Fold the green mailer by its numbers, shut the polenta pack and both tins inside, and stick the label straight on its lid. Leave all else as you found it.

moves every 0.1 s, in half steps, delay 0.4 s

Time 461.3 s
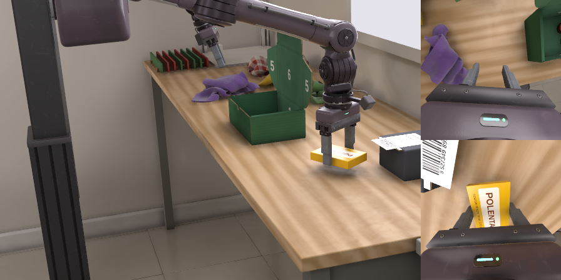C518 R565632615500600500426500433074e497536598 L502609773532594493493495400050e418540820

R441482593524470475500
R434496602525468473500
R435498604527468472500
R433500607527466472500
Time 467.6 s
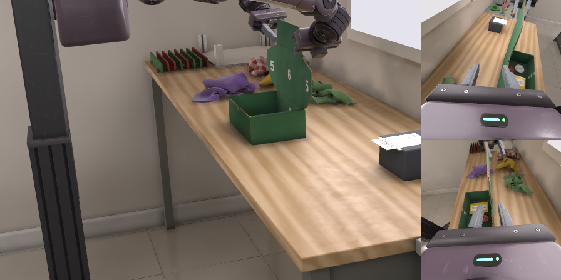C518 R555584680481545587598501521032e494525592 L550587748538546420410498456050e447547807

R496498503
hold
hold
hold
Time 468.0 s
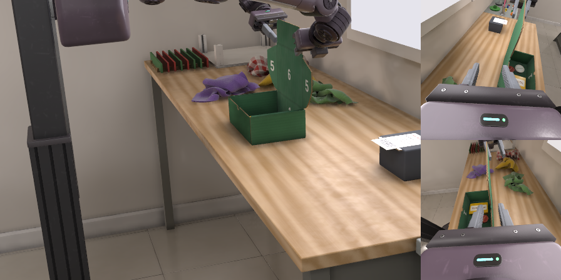C518 R555584681481545587598501521032e494525592 L550587748538546420410498456050e447547807

R490514524500500498494 L497516507
R483528550500500498482 L498534513500500498500
R483530560500500498500 L499542516
R486526554500500498472 L501540516500500498500
R487518537 L499538515
R490512520 L498536513502500498500
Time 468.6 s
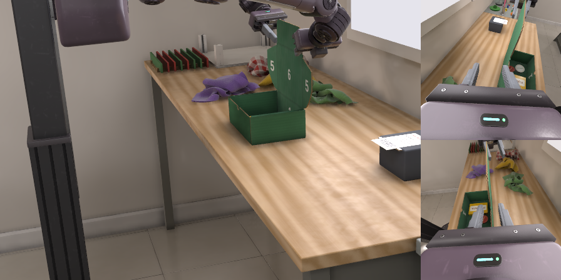C518 R554587684481546587598501521032e496527594 L550589749538546420410498456050e447548807

R492512512 L500528510
R495514505 L495518507500500500508
R496514503 L475510497
L455504486500500500512
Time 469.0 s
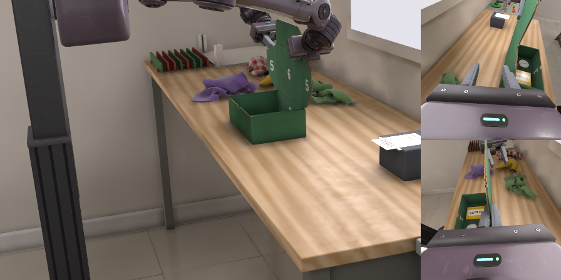C518 R553591694481546587598500521003e497530597 L551597752539545420410499456050e448550806

L450500471500504500500e465504519
L456498453500508500500
L473498434500516500500
L487498423498522500486
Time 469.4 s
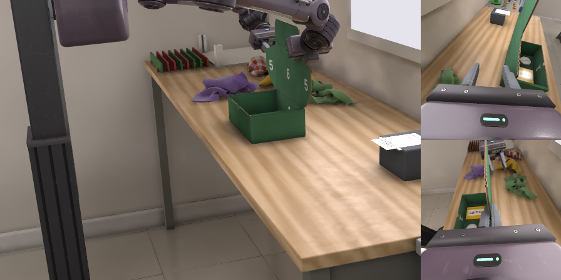C518 R552591695481546587598499521002e498530598 L549602753539546420410500456050e447551805

L499498423498522500500
L507498431500520500463
L513496442500516500500
L518496454500514500460
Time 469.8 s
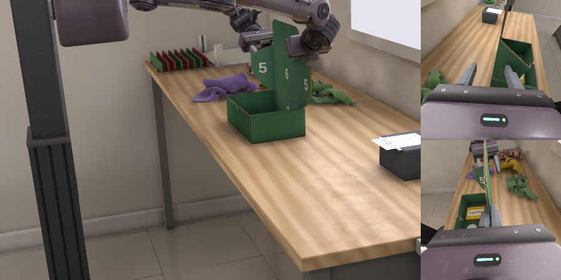C518 R552591695480545587597499523002e498530598 L540602744535546418408501461062e442552808

L517496474500508500460
R496514501500502502521 L517494491500502500466
L510496498
R494512499498502500527
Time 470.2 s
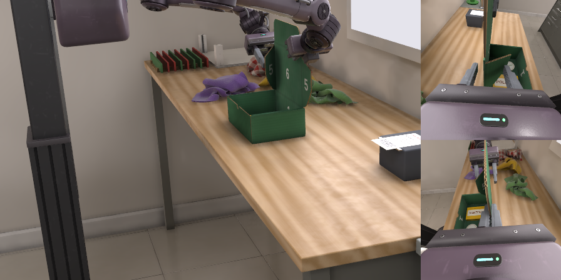C518 R552591695481545587598499522002e498530598 L542602728521545413403500477041e455552799

R495508495 L502498498
R501490484502500500527
R506470448
R522458414500506500509e483468473
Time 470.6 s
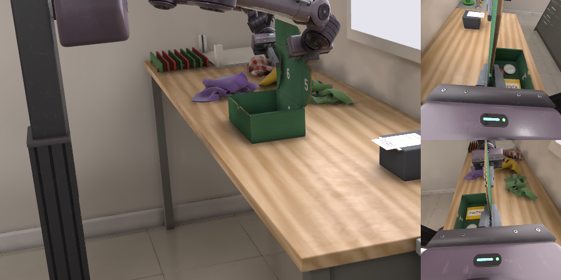C518 R552591695481545587598500521002e498530598 L545602726518546413402500480010e458551797

R560474401500528498500
R591508403500546500500
R571554433500534500500
R531582470500512500508
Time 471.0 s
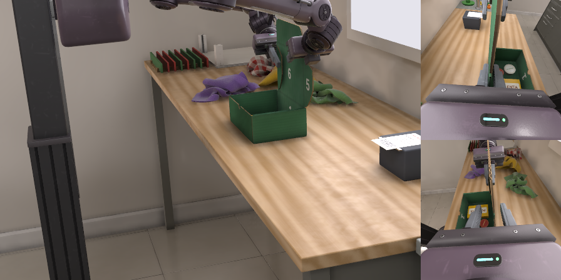C518 R554588688482545587598500520047e495527593 L545602726518546413402500480010e458551797

R482570491
R447538498500500500504
R432514509500496498500
R435504525500492498500 L494498501
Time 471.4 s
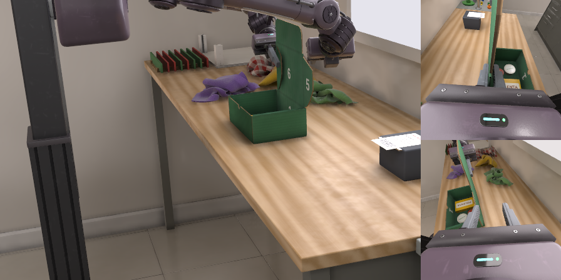C518 R569594670503546589600500497056e492532591 L545602725518546413402500479010e458551797

R446502547500486500500
R458500565500480500487
R471500571500478500500
R480498565500480500463e540496547
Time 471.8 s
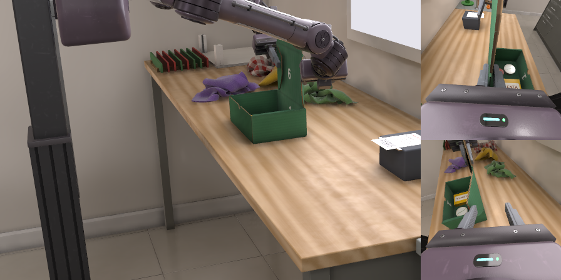C518 R559602670501546589600500499061e487534585 L545602725518546413402500480010e458550797

R487496558500484500500
R491494551500486500460
R491492549502488500471
R493490546
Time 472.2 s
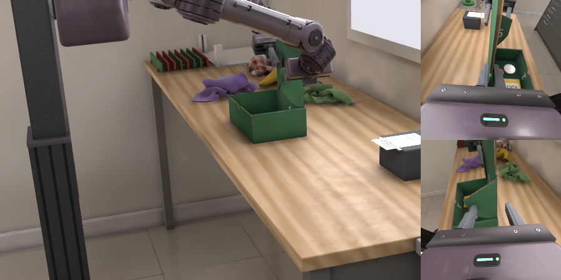C518 R551602681490545589599500511056e491535590 L545602726518546413402500479010e458550797

R490490541
hold
hold
hold
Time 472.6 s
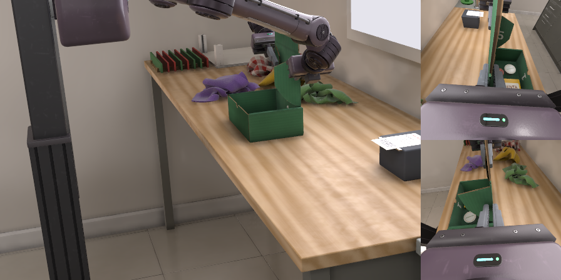C518 R553603687484547587598500518003e496533596 L544602729517546413402499481010e458549798

hold
R483496507504502499540
R484498481504510499540
R489502463504514499540
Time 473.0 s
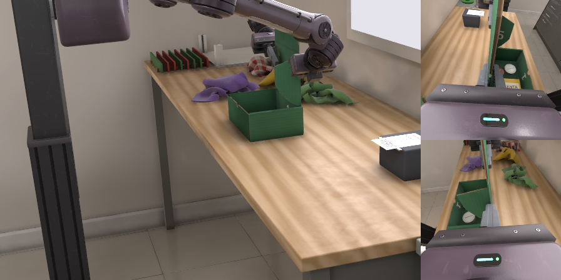C518 R554602688484547587598500519000e497533597 L544602730517546413402499480010e457549798

R496500458504514497540
R498500470502508498540
R498498490500502500540
R498498502
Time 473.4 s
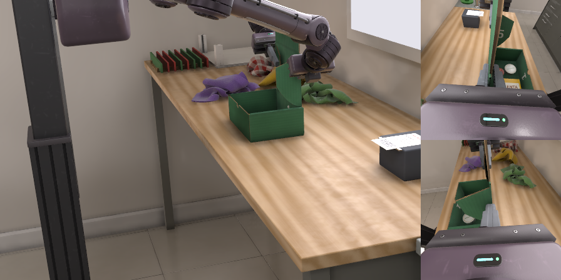C518 R553602686487546588599500515000e494534593 L545602728517546413402500480010e458550797

hold
hold
hold
hold
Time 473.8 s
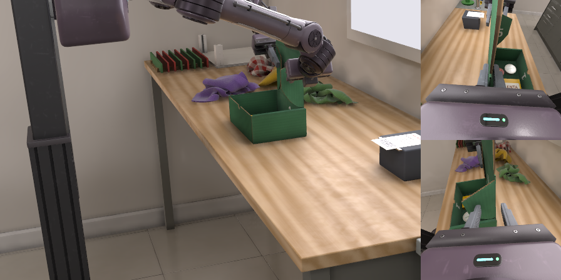C518 R553602680493545589600498509057e490534588 L545602725518546413402500480010e458550797

R505498505500498500511
R511498512500496500500
R505498527500492500500
R493498540500492500500
R486498543500492500487
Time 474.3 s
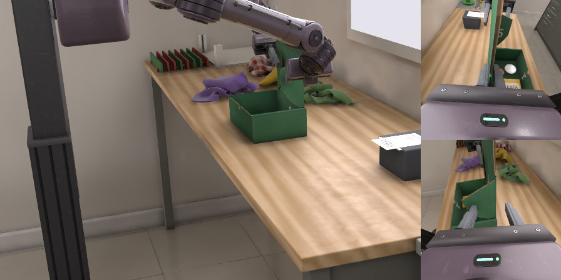C518 R553602680493545589600499509061e491534589 L545602725518546413402500480010e458551797

R488498543500492498464
R490496543500490498500
R491496538500488500460
R495496525500492500460
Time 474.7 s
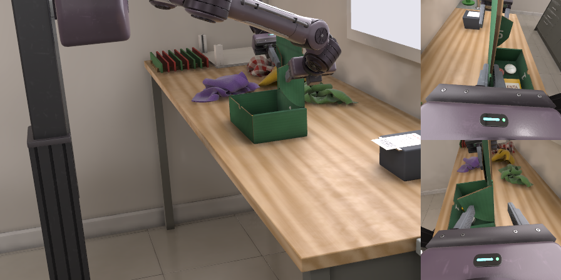C518 R554602686487545588599499515072e495535595 L545602726518546413402500479010e458551797

R498494513500498500460
R499494504500502500467
hold
hold
